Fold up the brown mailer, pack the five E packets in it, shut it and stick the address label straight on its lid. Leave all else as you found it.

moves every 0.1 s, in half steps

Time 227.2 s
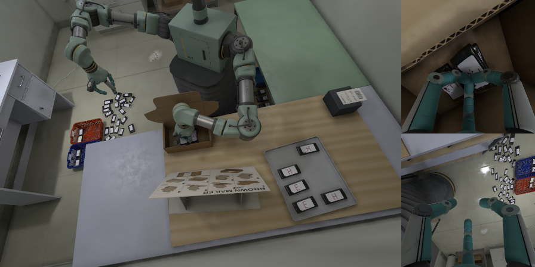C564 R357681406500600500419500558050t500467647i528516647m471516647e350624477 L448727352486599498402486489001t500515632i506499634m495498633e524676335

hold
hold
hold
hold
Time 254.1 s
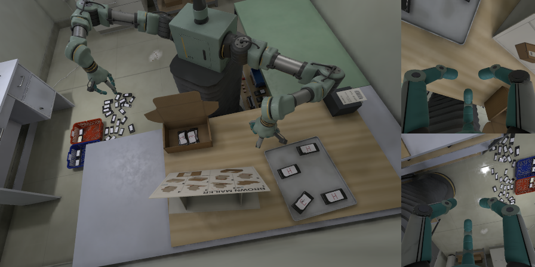C564 R357681406500600500419500558050t500467647i528516647m471516647e350624477 L543701332496600498468497405042t500529632i525486632m475486632e602656373

L636528375495400491500
L616534353491408492500
L594540330485416491500
L577544315481422492500
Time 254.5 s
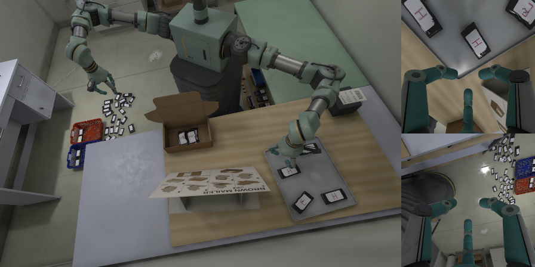C564 R357681406500600500419500558050t500467647i528516647m471516647e350624477 L564707309502600494523494403042t500529632i525486632m475486632e600657371

L561544317480432491500e418528401
L551542331480440491500
L541532359482450491500
L530522391485462491500
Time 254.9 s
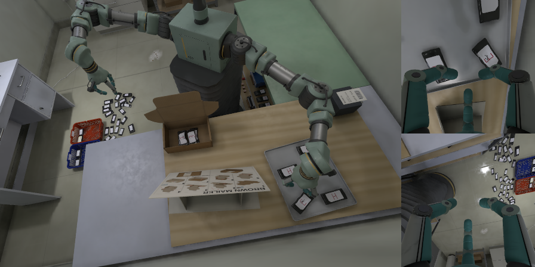C564 R357681406500600500419500558050t500467647i528516647m471516647e350624477 L575714280509599487556484419042t500529632i525486632m475486632e586661356

L518512429489476493500
L506504462493488495500
hold
hold
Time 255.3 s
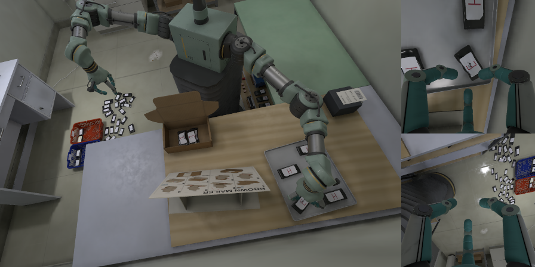C564 R357681406500600500419500558050t500467647i528516647m471516647e350624477 L577716271513598485564480426042t500529632i525486632m475486632e578662350

hold
hold
hold
hold
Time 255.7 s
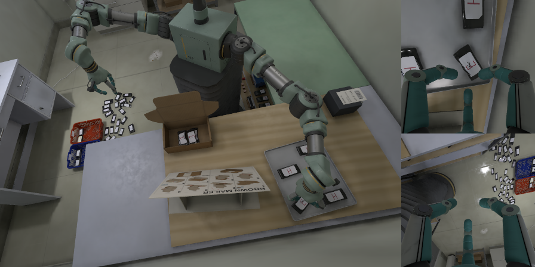C564 R357681406500600500419500558050t500467647i528516647m471516647e350624477 L577716270514598484564479426042t500529632i525486632m475486632e578662350

L497496505
hold
L497496505
hold
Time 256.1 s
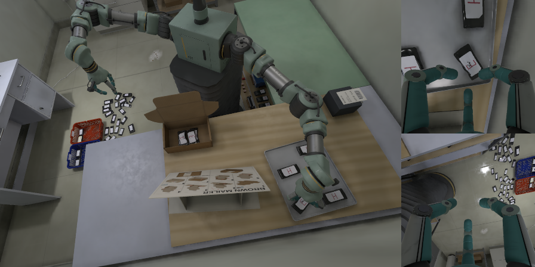C564 R357681406500600500419500558050t500467647i528516647m471516647e350624477 L577716271514598484564479426042t500529632i525486632m475486632e578662350

hold
L497516503500498500500
L498540501
L498564501500496500500
L500574503498496501500
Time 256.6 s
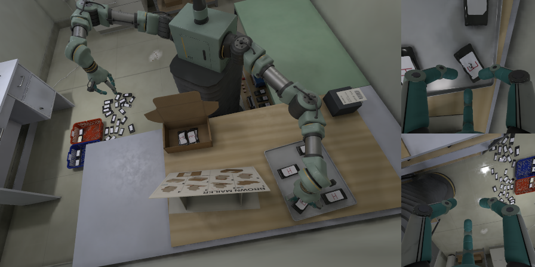C564 R357681406500600500419500558050t500467647i528516647m471516647e350624477 L577722270514598485565479427042t500529632i525486632m475486632e578665350

L500564503498496501500
L500546503
L500524503
hold
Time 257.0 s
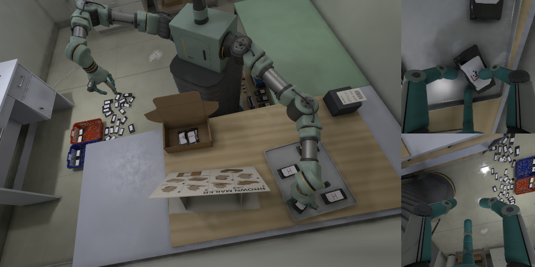C564 R357681406500600500419500558050t500467647i528516647m471516647e350624477 L577731270514598485566479428042t500529632i525486632m475486632e577669350

hold
hold
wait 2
Lt500495500i496501500m503502500
L500496500i496502500m504502500
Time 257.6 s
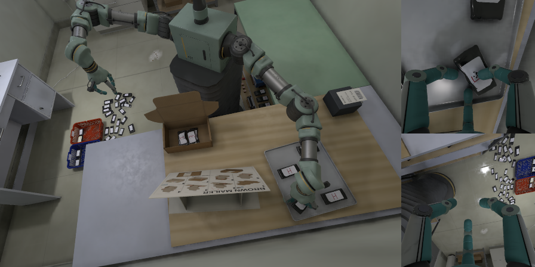C564 R357681406500600500419500558050t500467647i528516647m471516647e350624477 L577732270514598484566479428038t500527632i524486632m476486632e577669350

Lt500495500i496502500m504502500
L500496500t500497500i496502500m504502500
L501496502t500497500i496502500m504502500
L501496502i496502500m504502500
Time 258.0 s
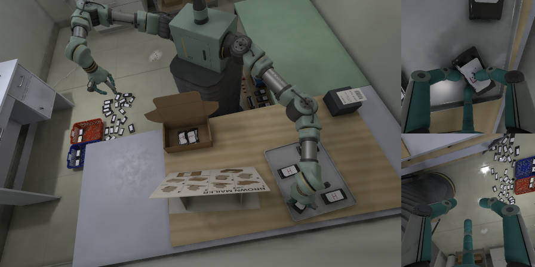C564 R357681406500600500419500558050t500467647i528516647m471516647e350624477 L577732270514598484566479428029t500522633i519489632m481489632e577669349

L501496502t500497500i496502500m504502500
L501496502t500497500i496503500m504502500
L503496500t500496500i496503500m504503500
Lt500496500i496503500m504503500
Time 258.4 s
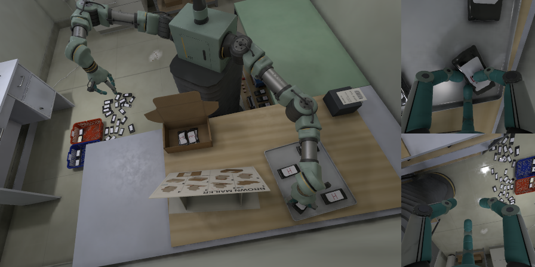C564 R357681406500600500419500558050t500467647i528516647m471516647e350624477 L577732270514598484566479428020t500519633i515491633m485491633e576669349

Lt500496500i496503500m504503500
L501498502t500496500i495503500m505503500
Lt500496500i495503500
L501496502t500495499i495503499m505503499
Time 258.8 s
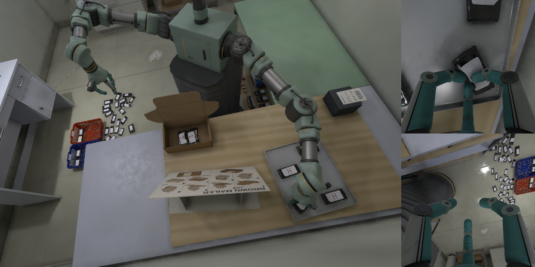C564 R357681406500600500419500558050t500467647i528516647m471516647e350624477 L578731269514598484566479428013t500516633i511493634m488493634e576669349

L500492503t500495499i495503499m506503499
L500486503t500499499i494503499m506504499
L498472504i495503499m505503499
L498454504i494504499m506503499
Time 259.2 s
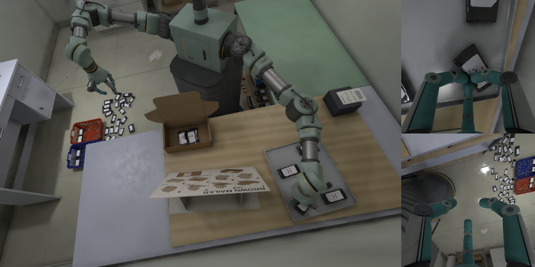C564 R357681406500600500419500558050t500467647i528516647m471516647e350624477 L578729269514598484566479428005t500514633i507496634m492496634e576668349

L496432508t500501500i494504499m506503499
L493418511i494503499m506503499
L492420512t500499500i497501498m502501498
L493434511t500496498i494502495m505503495
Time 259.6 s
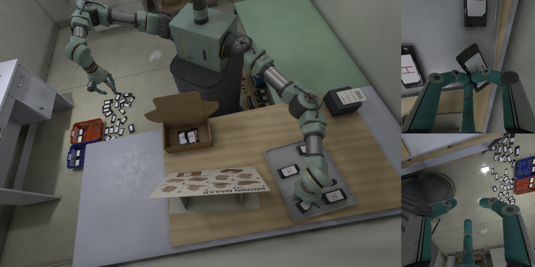C564 R357681406500600500419500558050t500467647i528516647m471516647e350624477 L577717270514598484566479428002t500515633i506498635m494497635e578663350

L496458508t500493497i491504492m508504493
L498478504t500493496i490504491m510505492
Li490504492
hold
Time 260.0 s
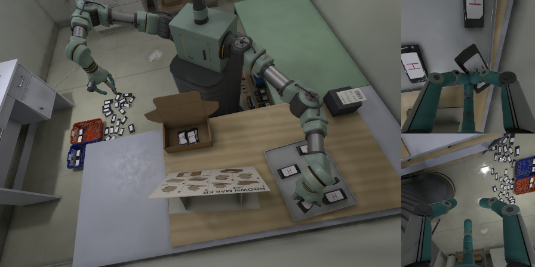C564 R357681406500600500419500558050t500467647i528516647m471516647e350624477 L576714271514598484566479428000t500512632i505499633m495498633e578661350

hold
hold
hold
hold
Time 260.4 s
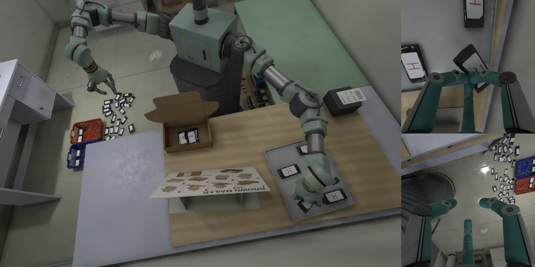C564 R357681406500600500419500558050t500467647i528516647m471516647e350624477 L576714271514598484566479428000t500512632i505499633m495498633e578661350

hold
hold
L496490524504506502500
L490480549509516505500
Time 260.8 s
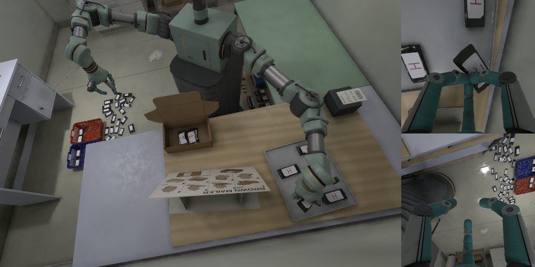C564 R357681406500600500419500558050t500467647i528516647m471516647e350624477 L576713272513598485565480426000t500512632i505499633m495498633e579661350

L480464590516532510500
L469452628523548515500
L454448657525562516500
L439450670523572512500
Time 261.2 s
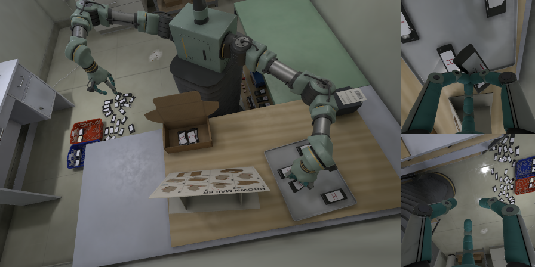C564 R357681406500600500419500558050t500467647i528516647m471516647e350624477 L570706293503600494543494410000t500512632i505499633m495498633e590658360

L419458673516580507500
L403464670511586504500
L389470659504592502500
L378476645500596503500
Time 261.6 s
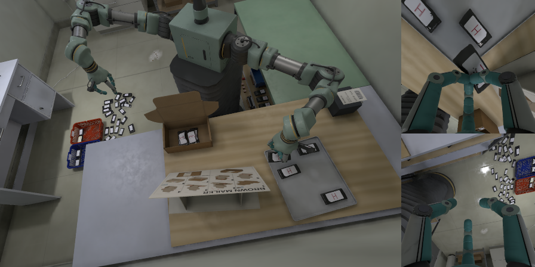C564 R357681406500600500419500558050t500467647i528516647m471516647e350624477 L554701320500600498495499400000t500512632i505499633m495498633e600656371

L364480627498600504500
L352482609497604505500
Re500500497 L341486592496606508500e445498431
L333488580493608511500
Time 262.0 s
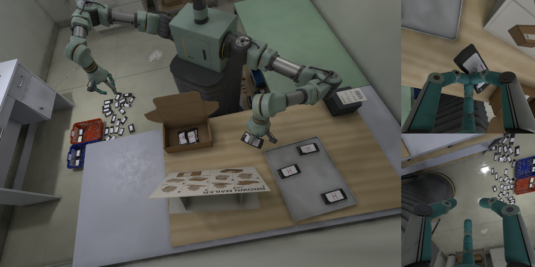C564 R357681406500600500419500558050t500467647i528516647m471516647e350624477 L530699337496600497441495420000t500512632i505499633m495498633e597656367

L328488574493606511500
L326488571493604511500
L322490563495594509500
L319494553495580509500
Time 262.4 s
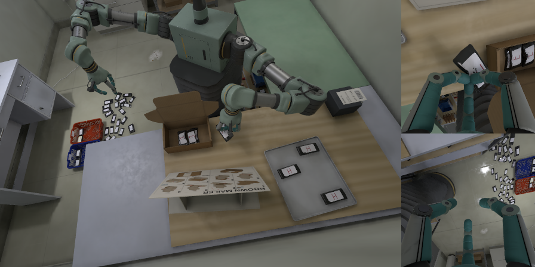C564 R357681406500600500419500558050t500467647i528516647m471516647e350623477 L501697348490599497407489465000t500512632i505499633m495498633e579655350

L315498541496560508500
L312504531497542505500
L307508519498524504500
L311516511
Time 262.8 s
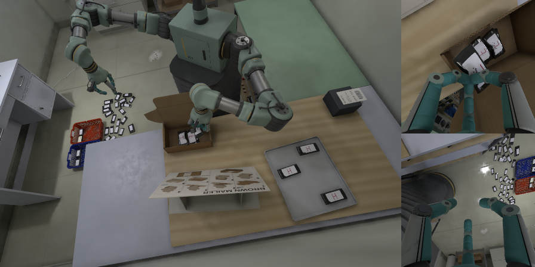C564 R357681406500600500419500558050t500467647i528516647m471516647e350623477 L469699352487599499402487489000t500512632i505499633m495498633e547655336

L337536505
L373560502
L423588500
L470604501
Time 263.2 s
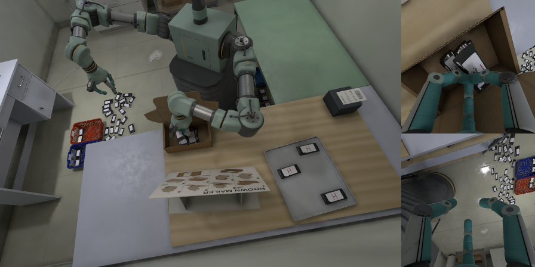C564 R357681407500600500419500558050t500467647i528516647m471516647e350623477 L448709353487599499401487490000t500512632i505499633m495498633e524660334

L514596502
L541574503
L548550505
L541536506
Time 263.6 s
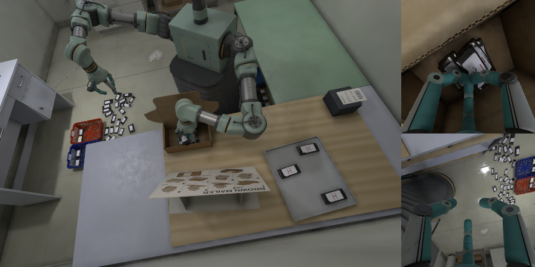C564 R357681406500600500419500558050t500467647i528516647m471516647e350623477 L454722353486599498402486489000t500512632i505499633m495498633e528669334

hold
L513508503
hold
hold
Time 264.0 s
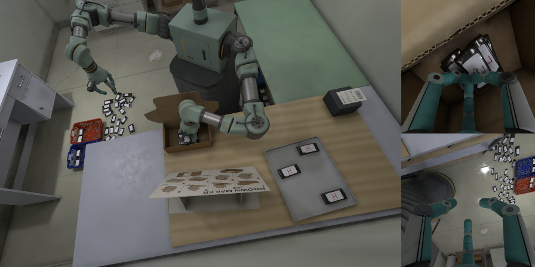C564 R357681406500600500419500558050t500467647i528516647m471516647e350624477 L456724353486599498402486489000t500512632i505499633m495498633e531671335

L503498500
hold
hold
hold
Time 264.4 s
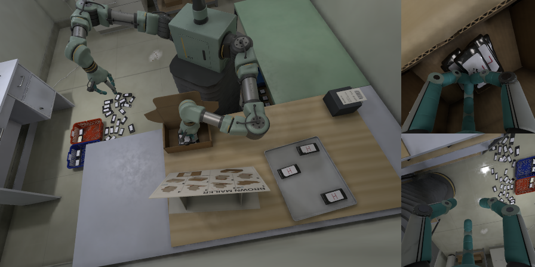C564 R357681406500600500419500558050t500467647i528516647m471516647e350624477 L456724353486599498402486489000t500512632i505499633m495498633e531671335

L504498499
hold
L506500501
hold
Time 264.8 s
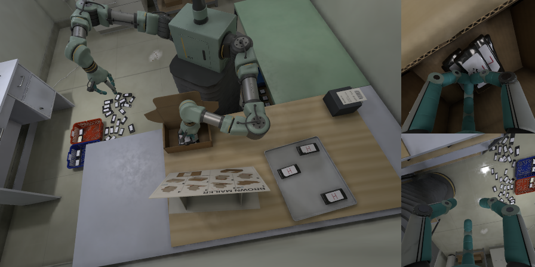C564 R357681406500600500419500558050t500467647i528516647m471516647e350624477 L456724353486599498402486489000t500512632i505499633m495498633e532671335

hold
hold
hold
hold
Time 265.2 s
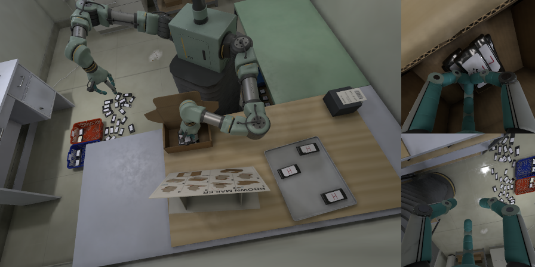C564 R357681406500600500419500558050t500467647i528516647m471516647e350624477 L456724353486599498402486489000t500512632i505499633m495498633e532671335

hold
hold
hold
hold
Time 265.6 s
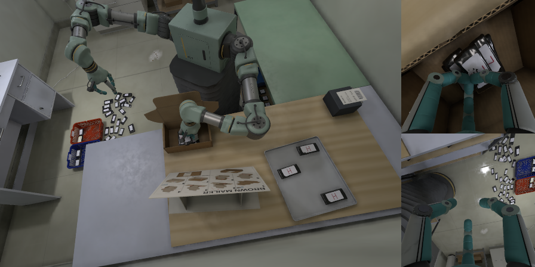C564 R357681406500600500419500558050t500467647i528516647m471516647e350624477 L456724353486599498402486489000t500512632i505499633m495498633e532671335

hold
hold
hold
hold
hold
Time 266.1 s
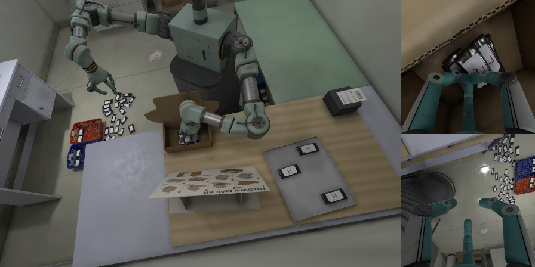C564 R357681406500600500419500558050t500467647i528516647m471516647e350624477 L456724353486599498402486489000t500512632i505499633m495498633e532671335

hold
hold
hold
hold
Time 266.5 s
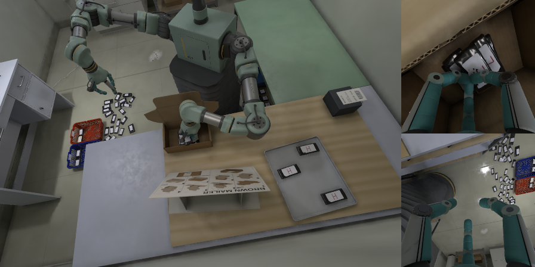C564 R357681406500600500419500558050t500467647i528516647m471516647e350624477 L456724353486599498402486489000t500512632i505499633m495498633e532671335

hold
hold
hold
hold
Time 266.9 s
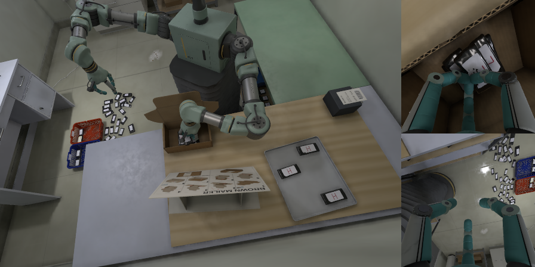C564 R357681406500600500419500558050t500467647i528516647m471516647e350624477 L456724353486599498402486489000t500512632i505499633m495498633e532671335

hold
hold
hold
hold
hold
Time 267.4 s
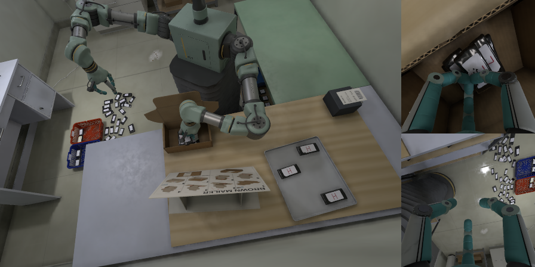C564 R357681406500600500419500558050t500467647i528516647m471516647e350624477 L456724353486599498402486489000t500512632i505499633m495498633e532671335

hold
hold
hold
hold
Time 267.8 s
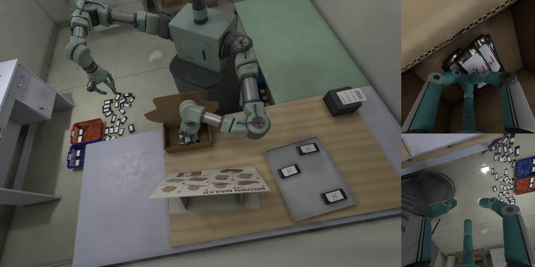C564 R357681406500600500419500558050t500467647i528516647m471516647e350624477 L456724353486599498402486489000t500512632i505499633m495498633e532671335

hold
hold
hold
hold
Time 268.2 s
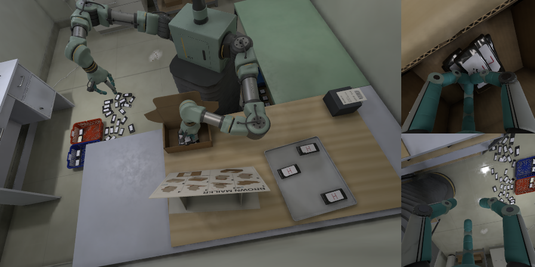C564 R357681406500600500419500558050t500467647i528516647m471516647e350624477 L456724353486599498402486489000t500512632i505499633m495498633e532671335

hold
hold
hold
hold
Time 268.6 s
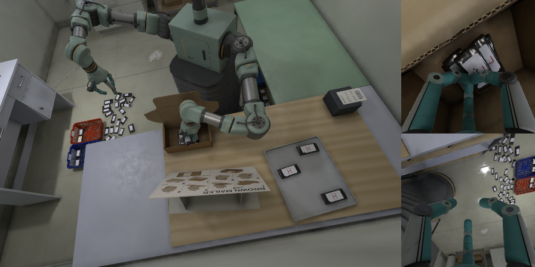C564 R357681406500600500419500558050t500467647i528516647m471516647e350624477 L456724353486599498402486489000t500512632i505499633m495498633e532671335

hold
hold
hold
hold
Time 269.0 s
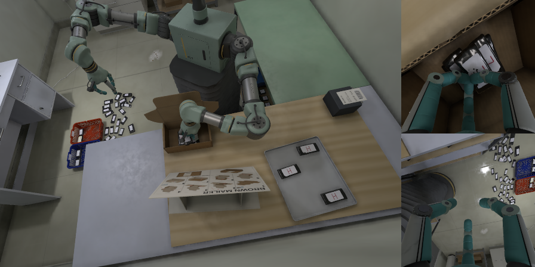C564 R357681406500600500419500558050t500467647i528516647m471516647e350624477 L456724353486599498402486489000t500512632i505499633m495498633e532671335

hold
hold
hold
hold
